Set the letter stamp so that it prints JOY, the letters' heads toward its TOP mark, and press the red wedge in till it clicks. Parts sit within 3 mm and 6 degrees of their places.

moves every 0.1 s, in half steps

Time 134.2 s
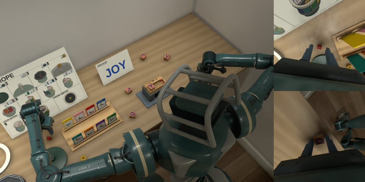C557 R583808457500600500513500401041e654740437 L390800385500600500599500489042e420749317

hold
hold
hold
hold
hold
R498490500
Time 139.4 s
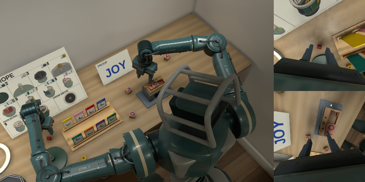C557 R505778448500600500590500457052e582723451 L390800385500600500599500489042e420749317

R418508510500408500500e416530481
R424518509500408502500e425530479
R430534509500408502500
R445556508502408502500
R466580507502412502500
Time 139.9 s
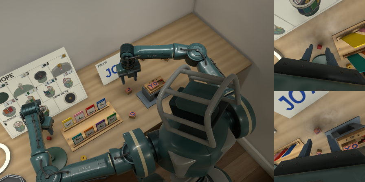C557 R487788450500600500592500540052e562733446 L390800385500600500599500489042e420749317

R485580505500428502500
R496562501500454500500
R498536500502476500500
R500514500
R500504500
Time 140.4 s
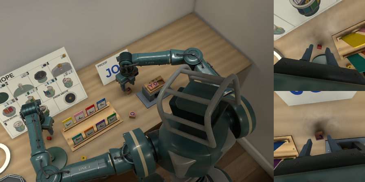C557 R485799450500600500575500566052e560741446 L390800385500600500599500489042e420749317

hold
hold
hold
R502512498
R503526497
R500532498
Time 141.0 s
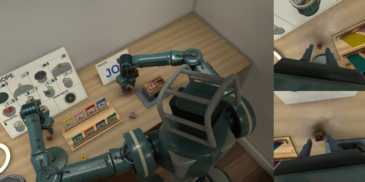C557 R486803450501600500575499566052e560742447 L390800385500600500599500489042e420749317

R500528500500500500489
R500522500
R500514500
R500506500
hold
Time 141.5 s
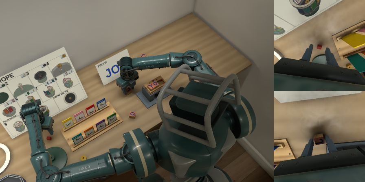C557 R486807450500600500575499566041e560745447 L390800385500600500599500489042e420749317

hold
hold
hold
R500500500500502500460
hold
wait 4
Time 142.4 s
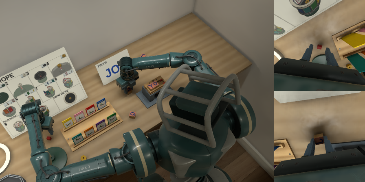C557 R486807450500600500576499565029e560745447 L390800385500600500599500489042e420749317

R500490500
R500474500
R500442500500510500500
R500406500500530500500
R508388502500556500500
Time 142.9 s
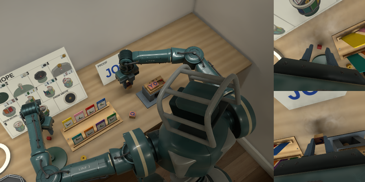C557 R486792450500600500585500552029e560738446 L390800385500600500599500489042e420749317

R522394501500576500500
R543416500500588500500e543442508
R566440500500592498500e564448517
R582466502498592498500e579460522
R590486502498594500500
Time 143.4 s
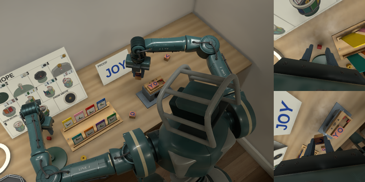C557 R502775450500600500596500473029e574724449 L390800385500600500599500489042e420749317

R595498499500592500500
R600502500500588498500
R592506500498574498500
R574514500498552498500
R549520499500532498500
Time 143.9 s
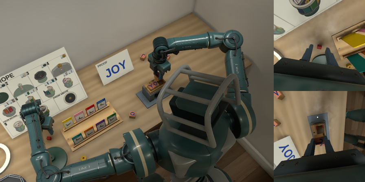C557 R525776450500600500559500419029e598720453 L390800385500600500599500489042e420749317

R523520499
R508514502500502500500
R502508500
hold
hold
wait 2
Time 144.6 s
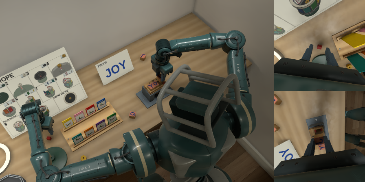C557 R527779450500600500557500418029e601721453 L390800385500600500599500489042e420749317

R498510500498502500500
R496522499
R497528497
R497524497
R497520497
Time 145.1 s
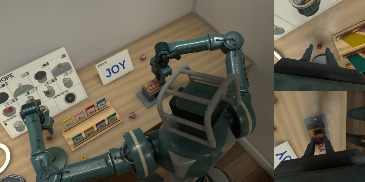C557 R526784450500600499556499417029e600723454 L390800385500600500599500489042e420749317

R498518500
R500516500e500500500
R500514500
R498510500
R498508500
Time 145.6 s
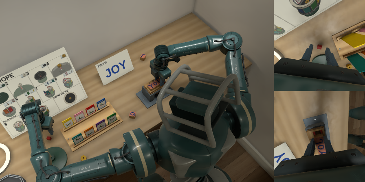C557 R526788449500600499556499417029e600724455 L390800385500600500599500489042e420749317

hold
hold
R500502500500500502515
R500502498500500502509
hold
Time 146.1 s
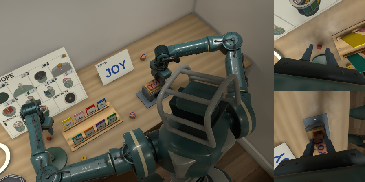C557 R526789449500600499556500417039e600725455 L390800385500600500599500489042e420749317

hold
R500498500 L500502500
R500486502 L501508496500498500500
R502470500 L502516490
R522450495 L503518488500498500500
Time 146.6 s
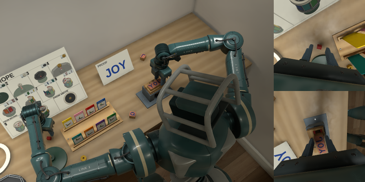C557 R526784449500600499556500417038e601724454 L390802384500600500600500490042e421749316

R546440486 L504518491
R579454477 L503520495
R606476469500498498500 L500522498500500500487
R618488467e612500474 L500518500
R617490465500498498500e615504464 L500512500
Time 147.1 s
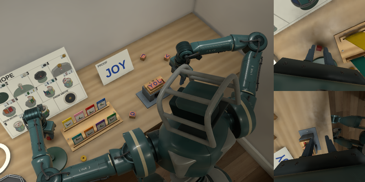C557 R551775442500600500557500418038e623720450 L391808383500600500600500491029e421750314

R610490466 L500508500
R597492471498498500500
R572494479498498500500
R544496487
R520498494
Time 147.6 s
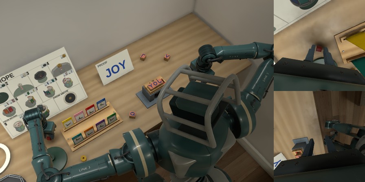C557 R571774436499600500558501418038e645725440 L391808383500600500600500491029e421750314

hold
R500500500500500498500
hold
L500500500500500500471
hold
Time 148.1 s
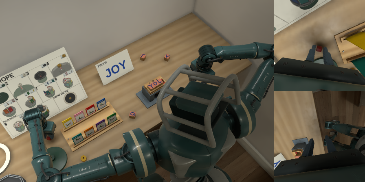C557 R571773436500600500558500418038e646725440 L391808383500600500600500491021e421750314

hold
hold
L500496500
L500482500
L500462500
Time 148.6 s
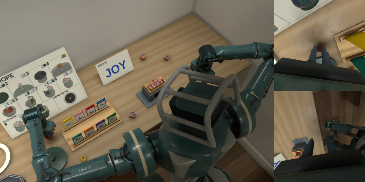C557 R571773436500600500558500418038e645725440 L391805383500600500600500491017e421750314

L504428501500502500500
L509398504500506500500
L529388515500510500500
L553394526500514500500
L581422541498516500500
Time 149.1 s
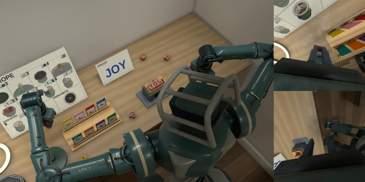C557 R571773436500600500558500418038e645725440 L399779387500600501598501483017e420748317

L605452552498518498500
L616480559498520498500
L618496559500522500500e492486552
L620502560500522500500e493482560
L621500562500522498500e494482572
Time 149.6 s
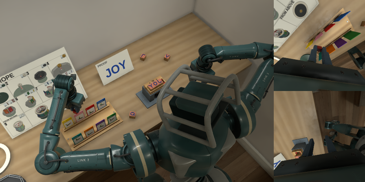C557 R571773436500600500558500418038e645725440 L431775403499600500593501464017e418744331

L621502562500524498500e497484584
L622502560500524498500e505480595
L622500560500524498500e512478601
L623500563500526498500
L621502562500526498500
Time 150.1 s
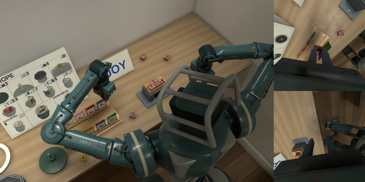C557 R571773436500600500558500418038e645725440 L463775419500600500582500443017e420739357

L621502562500524498500
L622500560500524500500e554480613
L622500560500522500500e566480609
L619500562500522498500e574484601
L617500561502520498500e583488595
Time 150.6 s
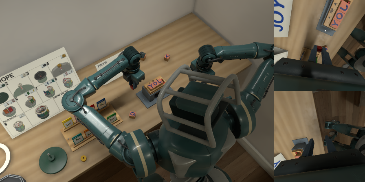C557 R571774436500600500558500418038e645725440 L496775436500600499568499427017e436734388

L619500562502518498500e591488586
L620500560502518498500e597490577
L610502558502516498500e598494565
L599504553500512500500e595496552
L577510542500508500500
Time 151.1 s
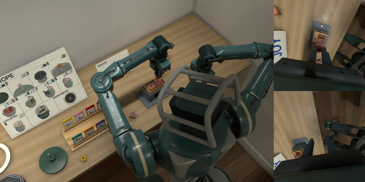C557 R571773436500600500558500418038e645725440 L526775450500600499557499418017e463732408

L553516528502506498500
L527520516
L508518508
L502510502
hold
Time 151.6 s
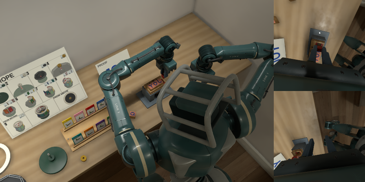C557 R571773436500600500558500418038e645725440 L532779453501600500556500417017e470734411

hold
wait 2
L500516500500500502500
L502532498
L500534498
L497526497
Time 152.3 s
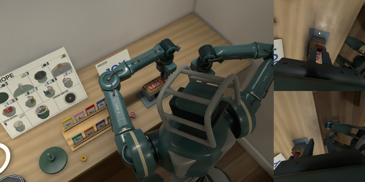C557 R571774436500600500558500418038e645725440 L532784453500600500556500417017e469737412

L497522497
L498518500
L500514500
L500510500
hold
